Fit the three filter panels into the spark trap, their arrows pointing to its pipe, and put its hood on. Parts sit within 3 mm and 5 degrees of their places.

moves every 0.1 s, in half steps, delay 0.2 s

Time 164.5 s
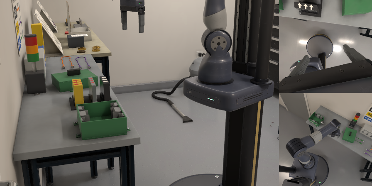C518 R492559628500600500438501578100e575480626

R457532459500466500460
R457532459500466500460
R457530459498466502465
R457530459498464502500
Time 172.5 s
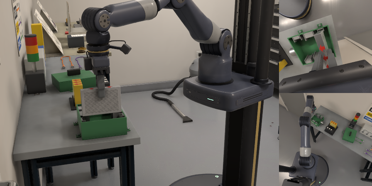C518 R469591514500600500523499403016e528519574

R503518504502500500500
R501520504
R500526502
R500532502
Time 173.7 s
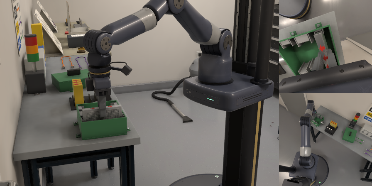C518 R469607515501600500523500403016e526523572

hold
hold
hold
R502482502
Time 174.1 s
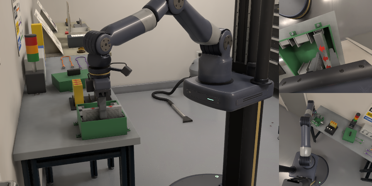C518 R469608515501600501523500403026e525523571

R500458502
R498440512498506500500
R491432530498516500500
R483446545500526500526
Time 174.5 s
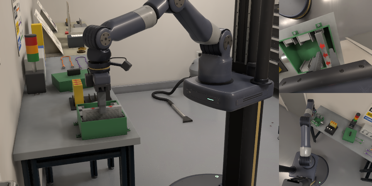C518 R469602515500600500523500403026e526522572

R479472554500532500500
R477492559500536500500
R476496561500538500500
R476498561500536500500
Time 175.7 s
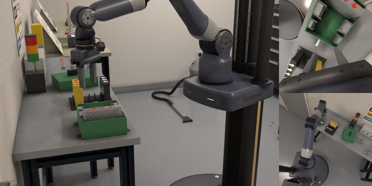C518 R453593550500600500448500415052e523510591

R477496559500536502500
R478496561500538502500
R478496562500538500500
R478498561500536500500
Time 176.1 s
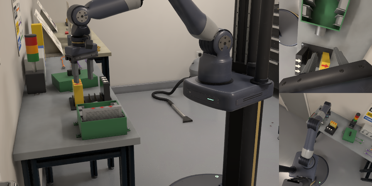C518 R448592563500600500426500433052e521509597

R477500559500536500500
R478500561500536500500
R477504559500536500500
R482510550500530500500
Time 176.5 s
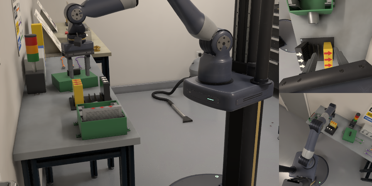C518 R442592576500600500410500457052e518508603

R486520537500522500500
R493520521500512502500
R499510508
R500500502500502500500
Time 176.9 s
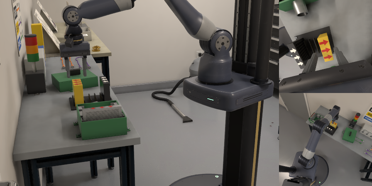C518 R438596586500600499403500476052e515510608

hold
hold
R502512500
R502528500
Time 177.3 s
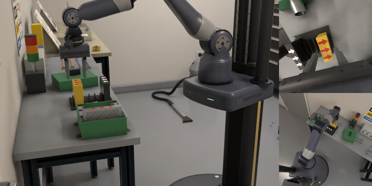C518 R438596586500600499403500477052e515511608

R502538500
R502536500
R502532500
R502524502
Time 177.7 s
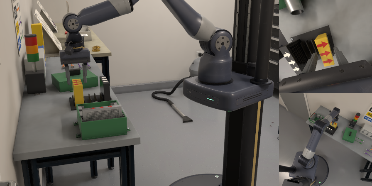C518 R438603586500600500403500477052e513512608

R502512502
hold
hold
R502498502500500500460
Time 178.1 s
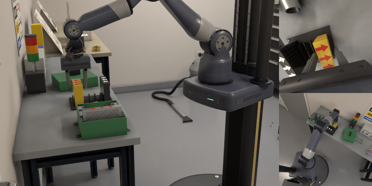C518 R438607586500600500403500477052e512514607

R502498502500500500460
R500498502500500500460
R500498502500500500460
R502498502
hold
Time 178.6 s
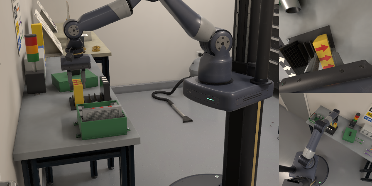C518 R438607586500600500403500477034e512514607

hold
R502498500
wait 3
R502472502
R502442502
R502414500500502502500
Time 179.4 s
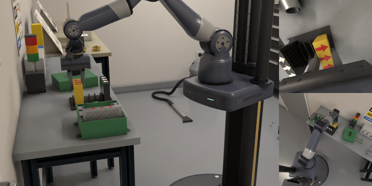C518 R438607586500600500403500477033e512514607

R503402495500504500500
R511408480500514500500
R518428464500528500500
R523458456500534500500
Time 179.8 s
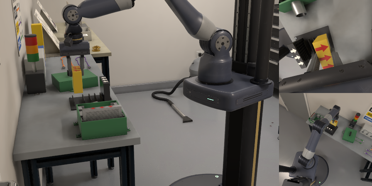C518 R438591585500600500402500478033e516509608

R522484452500536500500
R524498451500536500500
R524498451500538500500
R525496453498538500500
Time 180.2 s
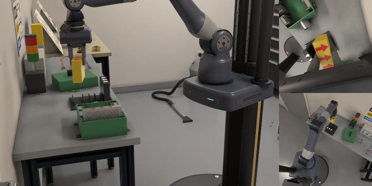C518 R442581576500600500400500502033e520506605

R525498453498536500500
R525498453500536500500
R524498451500536500500
R522498452498536500500
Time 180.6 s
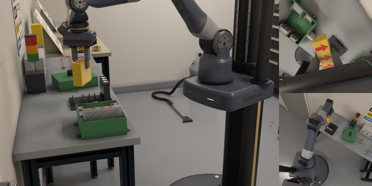C518 R447581566500600500405500530033e523505600

R523498454498536500500
R525498453500538500500
R524498451500538500500
R524496451500536500500
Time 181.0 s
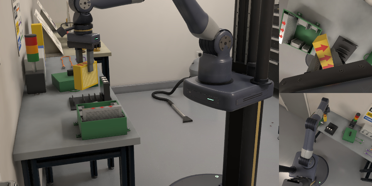C518 R452581555500600500417500556033e525506595

R525496453498536500500
R525498453498538500500
R523498454500538500500
R523498454500536500500
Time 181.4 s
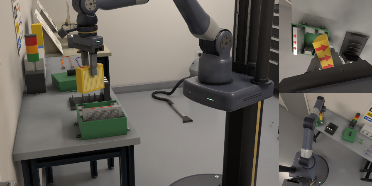C518 R458581543500600500436500577033e527507590

R523500454498536500500
R523512456498536500500
R521528458500532500500
R514542473500520500500
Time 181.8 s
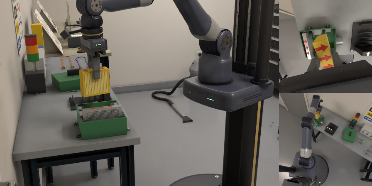C518 R463581533500600500460500592033e528509585

R507544491500508500500
R502526502
hold
hold
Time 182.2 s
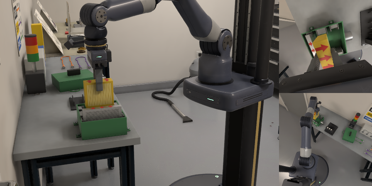C518 R466590527500600501476499597033e528512581

hold
hold
hold
R501498504
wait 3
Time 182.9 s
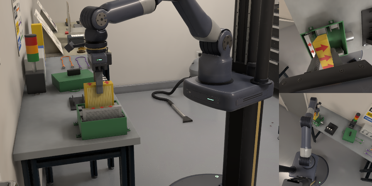C518 R466591527500600500476500597033e528512581

R502506502498502500500
R502514502
R502518502
R502520502
R502526502
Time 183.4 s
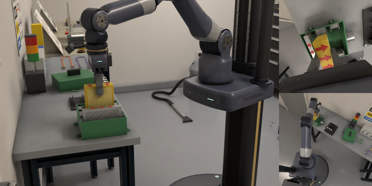C518 R466593527500600500477500597033e528512581

R500532502
R500538502
R500538502
R502536502
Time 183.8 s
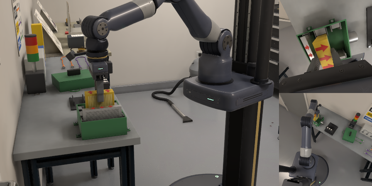C518 R466599527500600500477500597033e527514580

R502528502
R500512502
hold
R500500502500500500500
